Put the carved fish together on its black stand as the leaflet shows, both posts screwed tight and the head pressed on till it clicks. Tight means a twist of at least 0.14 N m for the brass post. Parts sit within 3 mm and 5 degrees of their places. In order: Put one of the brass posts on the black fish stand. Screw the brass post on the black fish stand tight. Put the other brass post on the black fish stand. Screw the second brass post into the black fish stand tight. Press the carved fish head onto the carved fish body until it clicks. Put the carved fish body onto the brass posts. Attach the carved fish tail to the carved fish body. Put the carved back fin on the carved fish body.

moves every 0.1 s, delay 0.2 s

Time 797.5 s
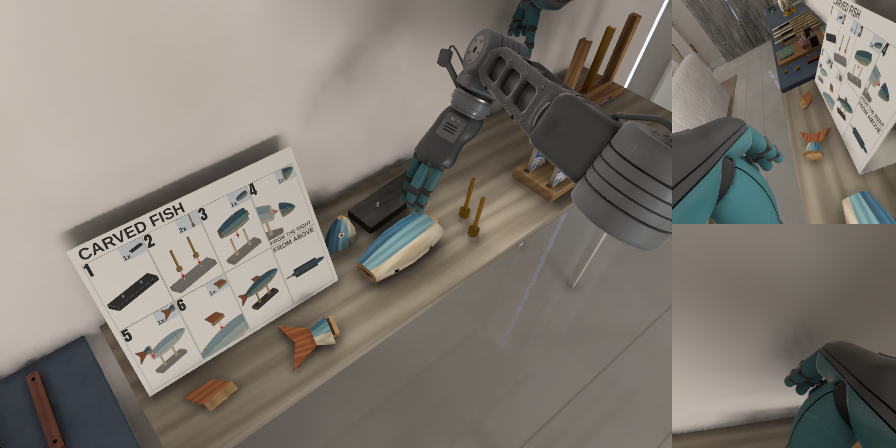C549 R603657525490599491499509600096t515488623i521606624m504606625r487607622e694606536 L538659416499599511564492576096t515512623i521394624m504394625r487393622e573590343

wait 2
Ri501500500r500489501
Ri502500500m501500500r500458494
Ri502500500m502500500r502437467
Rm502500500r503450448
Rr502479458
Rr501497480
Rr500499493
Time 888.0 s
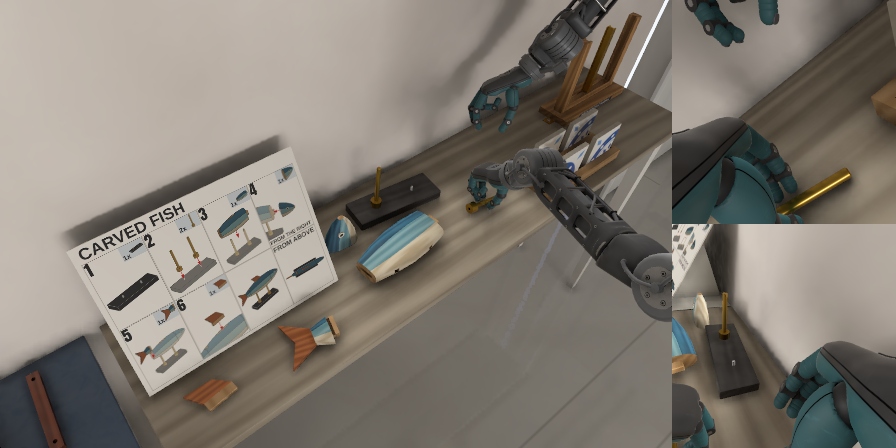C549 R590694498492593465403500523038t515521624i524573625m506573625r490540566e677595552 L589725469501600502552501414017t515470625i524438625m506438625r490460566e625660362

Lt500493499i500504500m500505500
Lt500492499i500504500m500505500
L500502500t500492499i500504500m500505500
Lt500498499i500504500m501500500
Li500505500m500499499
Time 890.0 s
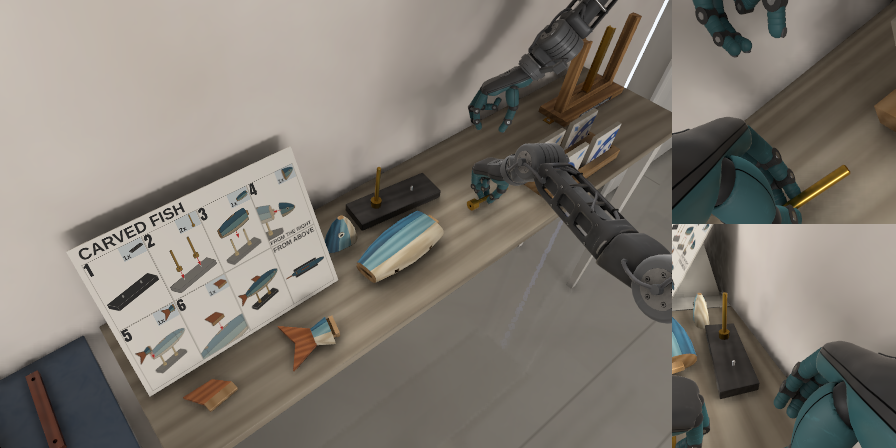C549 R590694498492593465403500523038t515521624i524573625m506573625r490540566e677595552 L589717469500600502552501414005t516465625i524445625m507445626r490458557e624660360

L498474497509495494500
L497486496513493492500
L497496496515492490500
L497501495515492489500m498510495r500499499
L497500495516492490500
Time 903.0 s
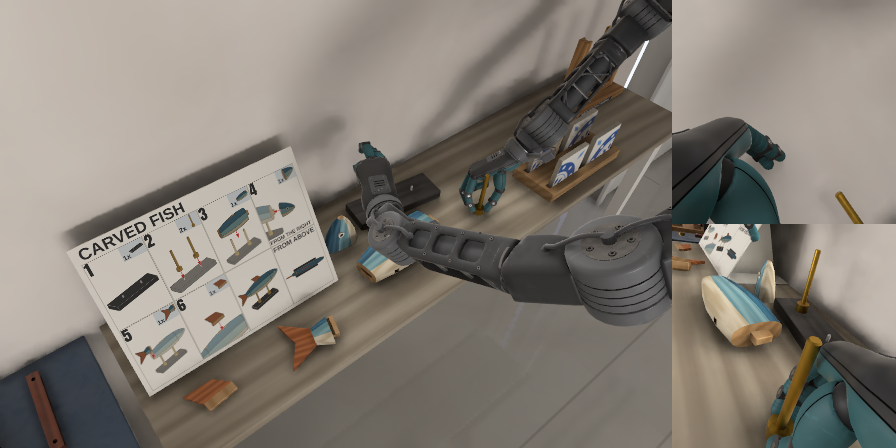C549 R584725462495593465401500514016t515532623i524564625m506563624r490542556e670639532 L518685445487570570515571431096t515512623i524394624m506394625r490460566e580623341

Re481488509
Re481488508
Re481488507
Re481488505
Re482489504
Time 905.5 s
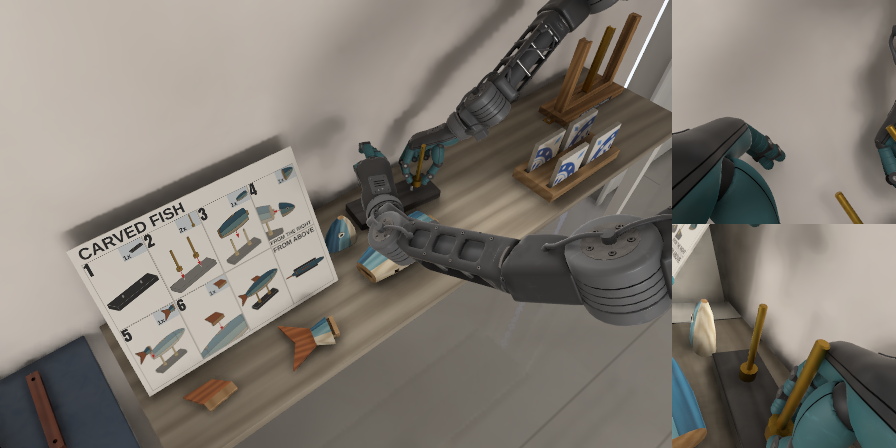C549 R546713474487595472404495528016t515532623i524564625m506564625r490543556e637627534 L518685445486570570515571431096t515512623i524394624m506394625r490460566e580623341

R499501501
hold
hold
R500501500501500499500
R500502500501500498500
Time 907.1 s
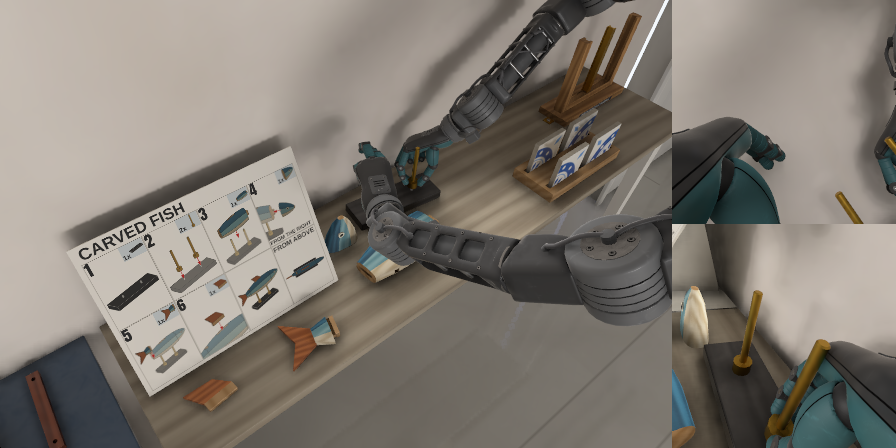C549 R546716475490596474404498529016t515532623i524564625m506563625r490543555e636627532 L518685445487570570515571431096t515512623i524394624m506394625r490460566e580623341

R500503500
R500502500
hold
hold
R500502500
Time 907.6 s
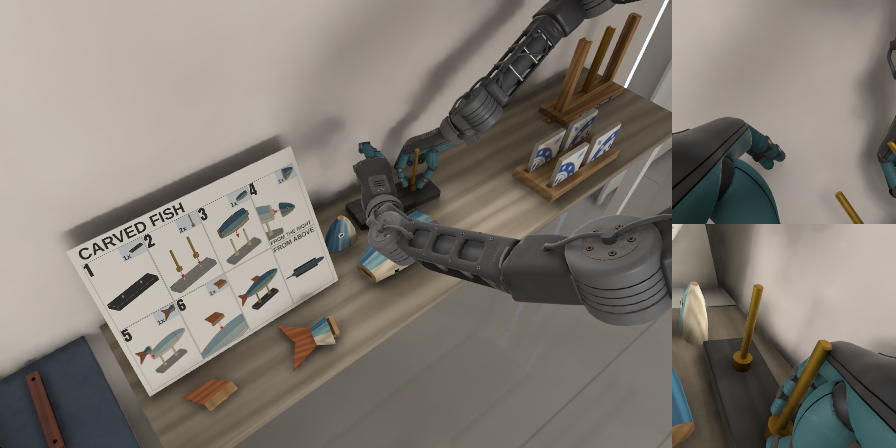C549 R546718475490596474404498529016t515532623i524564625m506563625r490543555e636628532 L518685445487570570515571431096t515512623i524394624m506394625r490460566e580623341

R500504500499500500500t502511496i499494498m500494497
R499503501496500501500t500504499i500498499m500498499
R498501502492500501500t500499500i500501500m500501500
R497501502490500502500t500498500i500504500m500504500
R496501502490500502500t500496500i500505501m500506501
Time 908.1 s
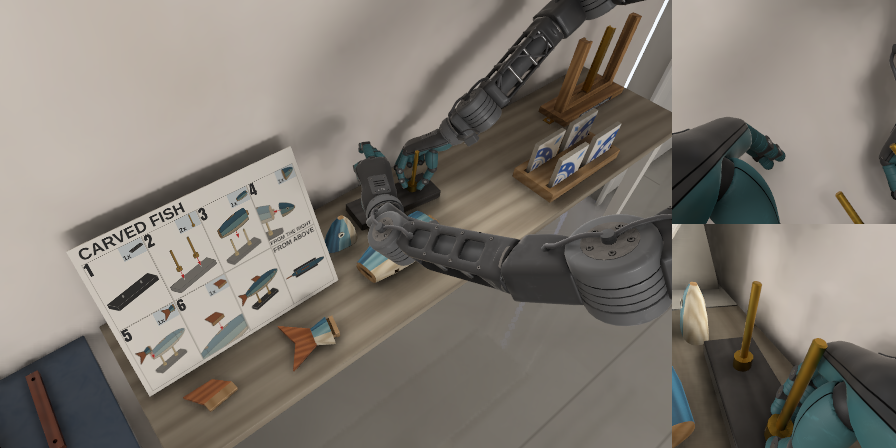C549 R545719475489594468404499529019t515530624i524565624m506563624r490543555e637628532 L518685445487570570515571431096t515512623i524394624m506394625r490460566e580623341

R498501501494500501500i500503500
hold
hold
hold
Rt500499501i500498501m500498500r500497511
Rt501504499i499500500m500497499r500497510
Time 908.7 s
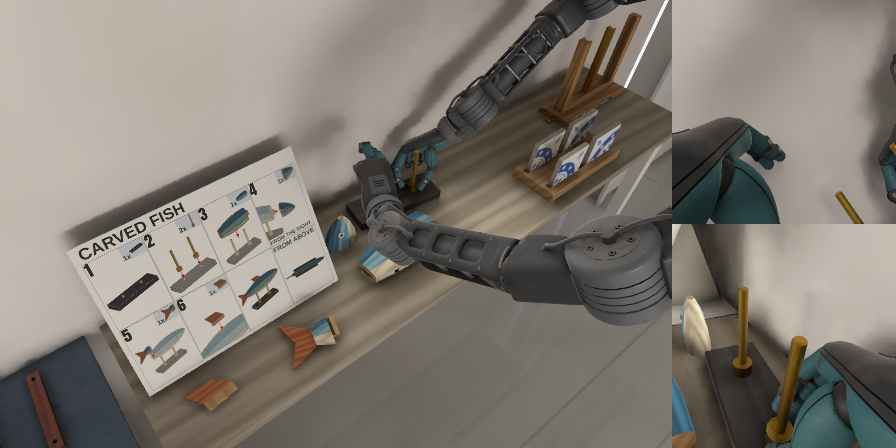C549 R545719475488591460404500529028t515526624i524569624m506569625r490543555e638629532 L518685445487570570515571431096t515512623i524394624m506394625r490460566e580623341

Rt501513497i499496499m500494498r500499505
Rt502522494i499492498m499490497r500501497
R499499501t502521494i499491498m499491497r500500497
Rt502515496i499494499r500500497
Rt502515495i499493498m500492497r500500497
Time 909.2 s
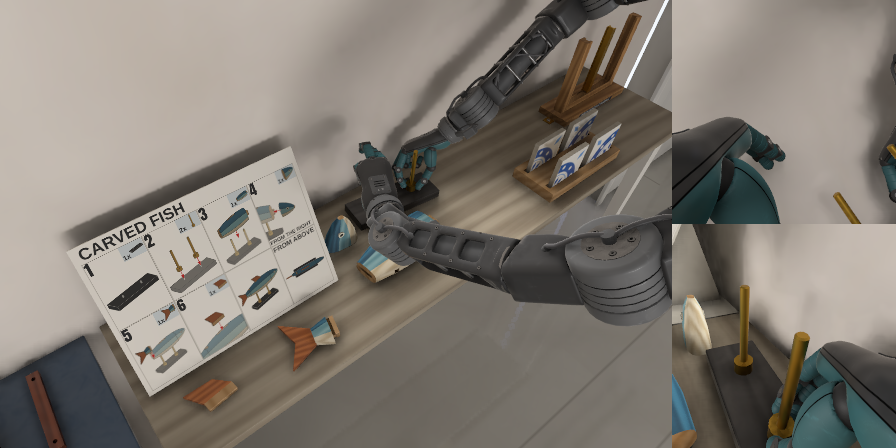C549 R545719475488591460404500529017t515532623i523565624m506564624r490541561e638629532 L518685445487570570515571431096t515512623i524394624m506394625r490460566e580623341

Rt502517494m500491497
Rt502519494i499491498m500490497r500501497
R499499500499502500500
R500499500499507500500
R502500498500526500500r500501499e509520490
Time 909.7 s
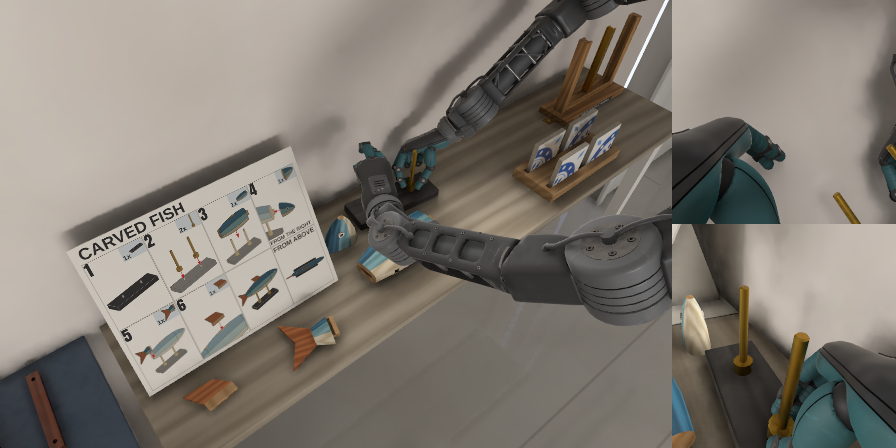C549 R544719475487591460405500530017t515532623i523564625m506564624r490542557e638629532 L518685445487570570515571431096t515512623i524394624m506394625r490460566e580623341

R503501497500547500500
R504501497500557500500e501539462
R503500497500559500500e490536451
R502500497500559500500
R502501496500560500500e476527434
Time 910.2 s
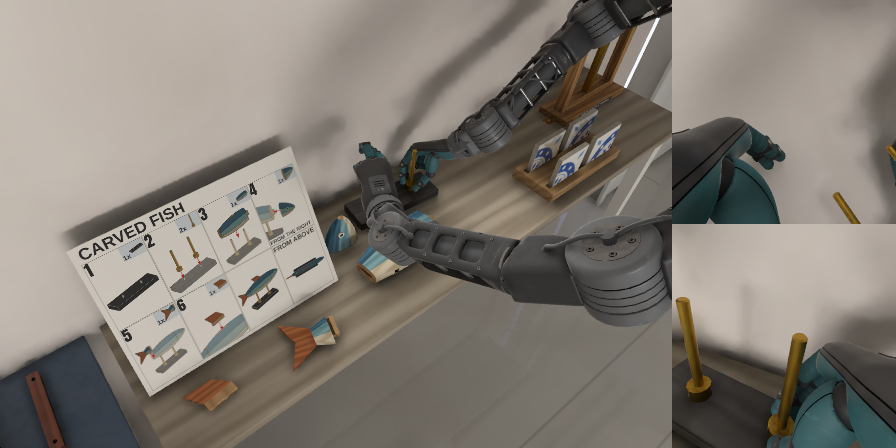C549 R544719475462591480455501589017t514532624i523564625m506564625r490543556e639645518 L518685445487570570515571431096t515512623i524394624m506394625r490460566e579623341

R501501496500560500500e469516429
R501500496501555499500t503514495i499494498m500492497e467505432
R502500497501533499500t501505498i500498499m500497499
R502500499500505499500t500499500i500501500m500501500
R501500504500475500500t500497500i500503500m500503500
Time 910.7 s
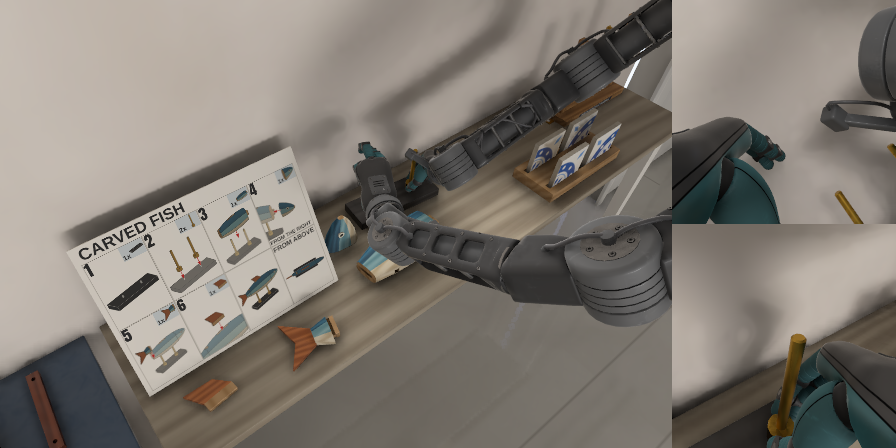C549 R545719475462591519546500589018t514531624i524565625m506564625r490543556e626652486 L517685444486570570515571431096t515512623i524394624m506394625r490460566e579623341

R501500505501453500500t500496500i500505500m500505500e527497557
R501500505501443500500t500494500i500505500m500506500r500499504e529487569
R500501504500441500500t500494500i500503500m500503500r500498506e526477568
R499500502500440500500t501495500r500498507e521469562
R498499502500440500500t501504501i500497501m500496501r500499506
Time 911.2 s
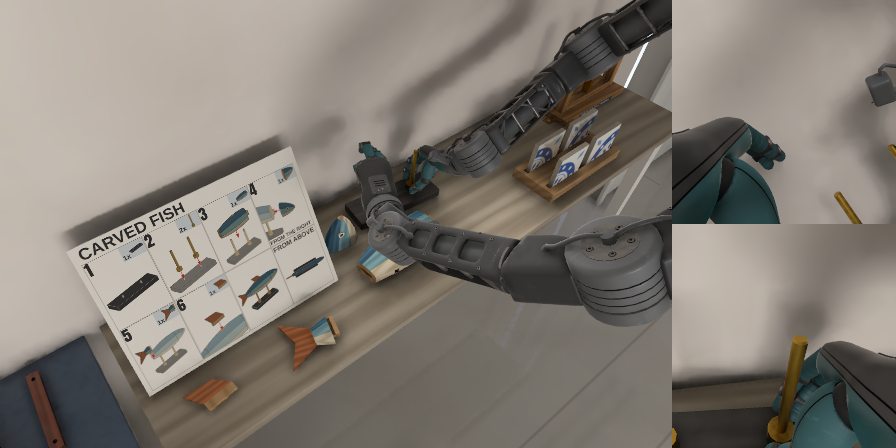C549 R544719476460591488470500595031t514524624i523570625m506570625r490541560e638647513 L518685445487570570515571431096t515512623i524394624m506394625r490460566e579623341

R498499501499440499500t501504501e504460543
R497499501499445500500t500505500i500496500m500495500
R498498502499467501500t500505500i500494500m500495500
R500499500499494501500t500506499i500496499m500497499
R503501498499524500500t501513496i499494498m500495497r500500498e508517491
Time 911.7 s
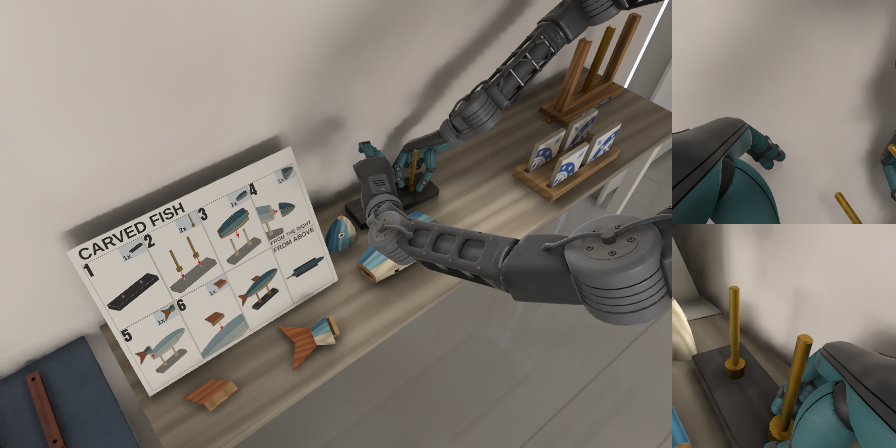C549 R544719476486591460405500532021t515528625i524564626m506564626r490540566e639630532 L517685445486570570515571431096t515512623i524394624m506394625r490460566e580623341

R503501497499546500500t502519494i499493497m500492496r500500497
R503500497500557500500t502519493i499491497m500491496r500500497e502539462
R502500497500559500500m500491496r500500497
R501500497500559500500r500500497e482533441
R501500497500560500500t503518494r500500497
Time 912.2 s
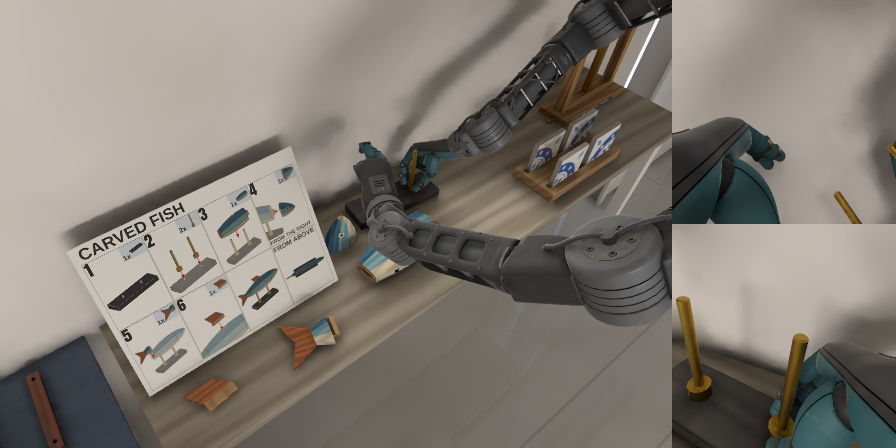C549 R545719475462591480455501589017t514531623i524563625m506564624r490540562e640645517 L518685445487570570515571431096t515512623i524394624m506394625r490460566e579623341

R500499497501560500500m499491497r500501497
R500499496501555500500t503514496i499494498m499493498r500500498e466504432
R501500496501533499500t501505498i499498499m500498499r500500501
R501500499501506499500t500499500i500501500m501501500
R501499503500476500500t500497500i500503500m501503500
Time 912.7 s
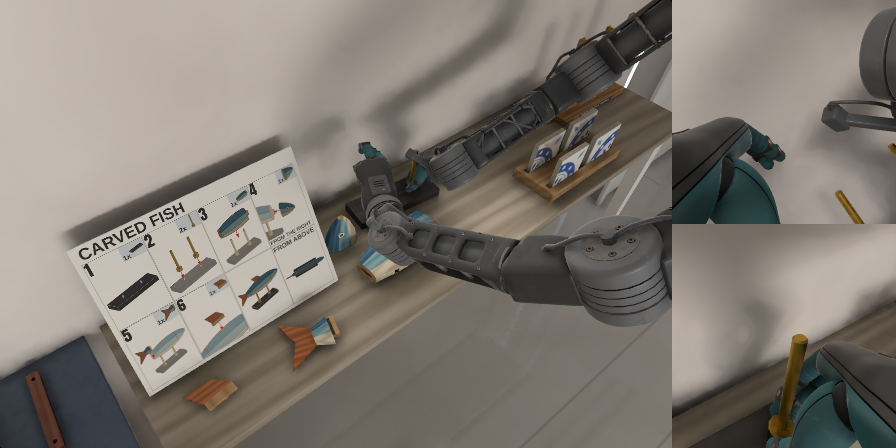C549 R545719475462591519546500589018t515530623i524563625m506564624r490541559e627652486 L517685445486570570515571431096t515512623i524394624m506394625r490460566e579623341

R501499504500453500500t500496500i500504500m500505500e528498559
R501500505501443500500m500503500e530487570
R499500504500441500500i500502500m500501500e526477568
R498500503500441500500t499499500e521469562
R498500502500440500500t500499500i500501500m500501500r500500502
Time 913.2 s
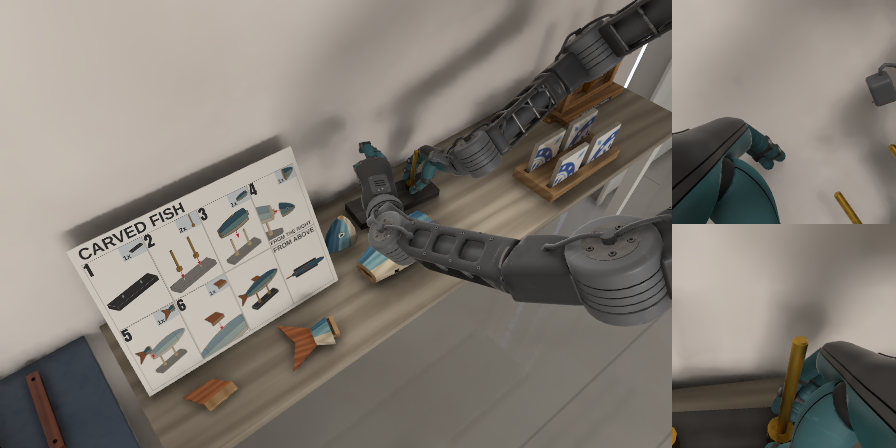C549 R545719475462591483459500591027t515526623i524567625m507568624r490541560e638648512 L518685445486570570515571431096t515512623i524394624m506394625r490460566e580623341

R497499502499440500500t500498500i500502500r500499504e503460544
R496499501499445500500t500498501i500502501r500500504
R496497502499466501500m500501501r500500503
R498497501499487501500r500500502
Rt501500500
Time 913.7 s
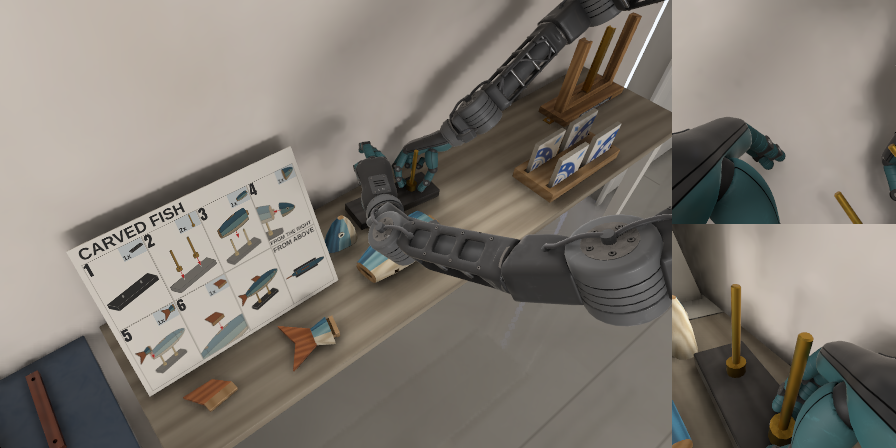C549 R544719475487591460404499529031t514523624i524570626m507570625r490540565e639630532 L517685445486570570515571431096t515512623i524394624m506394625r490460566e580623341

hold
R499500501t501501500i500499500
R498501502t501507499i499496499m500497499
R498501502t500505500i500494500m500495500
Rt500504500i500495500m500495500
